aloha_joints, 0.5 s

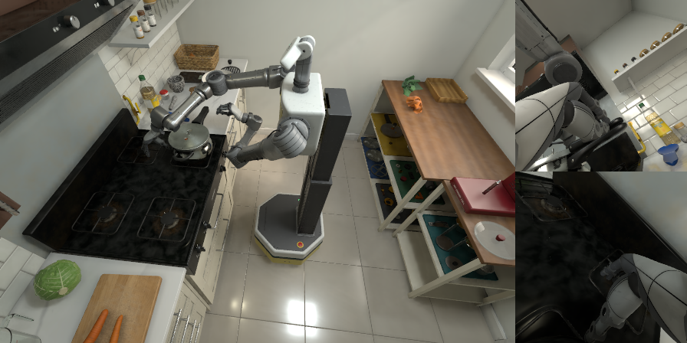R joints 83 19 -84 63 66 -57 53, 794 45 1004, -14 -4 -99, 95 27 -14, 104, tips 9 -10 133, 25 112 135, 6 113 135, -11 113 131. L joints 50 -13 -93 69 -61 -101 100, 506 -265 1064, 96 -4 -26, -26 1 -97, 0, tips 18 -44 134, 25 -55 136, 7 -54 135, -12 -55 131. Torso joints 815. Base. Camera 139 913 1935, 7 -64 -77, -99 -10 -1
[0.876, -0.229, -1.625, 1.202, -1.068, -1.769, 1.751, 0.00, 0.018, -0.044, 0.134, 0.025, -0.055, 0.136, 0.007, -0.054, 0.135, -0.012, -0.055, 0.131, 1.449, 0.331, -1.467, 1.096, 1.154, -1.000, 0.925, 1.00, 0.009, -0.010, 0.133, 0.025, 0.112, 0.135, 0.006, 0.113, 0.135, -0.011, 0.113, 0.131, 0.815, 0.000, 0.000, 0.000]

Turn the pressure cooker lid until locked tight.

[0.876, -0.228, -1.625, 1.201, -1.068, -1.768, 1.752, 0.00, 0.018, -0.047, 0.133, 0.024, -0.052, 0.135, 0.007, -0.053, 0.135, -0.012, -0.055, 0.131, 1.458, 0.289, -1.456, 0.998, 1.191, -0.990, 0.856, 1.00, 0.008, -0.014, 0.132, 0.025, 0.112, 0.135, 0.006, 0.113, 0.135, -0.011, 0.113, 0.131, 0.815, 0.000, 0.000, 0.000]
